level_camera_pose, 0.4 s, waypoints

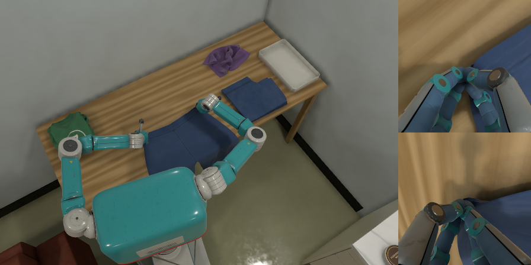R 5 1528 974, -25 88 41, -29 34 -90, 0, tips 0 -6 124, 1 0 126, 0 7 128, -10 0 126. L -304 1525 793, -1 83 55, 80 -33 51, 0, tips 0 6 122, 4 0 125, 0 -6 125, -10 0 119. Base. Camera 2351, 0 88 47, 100 0 0
R501882494475588541471534410000t500500500i500500500m500500500r500500500 L424881448499583555580467551000t500500500i500500500m500500500r500500500 B500500500

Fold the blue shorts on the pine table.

R500882496475587542471535411000t500534468i451500442m500446439r547500444 L423881450499583556580467550000t500470472i456500447m500543446r535500465
